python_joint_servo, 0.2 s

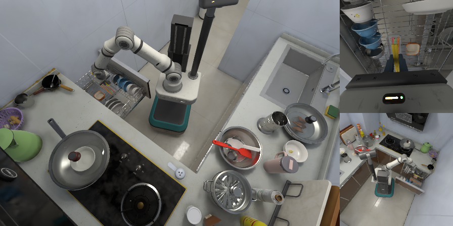R joints 77 40 103 -19 33 52, 150 -558 750, -15 -14 -98, 91 -41 -8, 13. Torso joints 383. Base. Camera 775 102 1857, -40 -6 -92, -22 98 3
arm.servo_j([1.340, 0.690, 1.792, -0.333, 0.577, 0.916])
arm.gripper.move(0.013)
torso.move(0.383)
base.move(0.000, 0.000, 0.000)

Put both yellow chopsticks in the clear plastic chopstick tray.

arm.servo_j([1.399, 0.823, 1.699, -0.433, 0.547, 0.952])
arm.gripper.move(0.009)
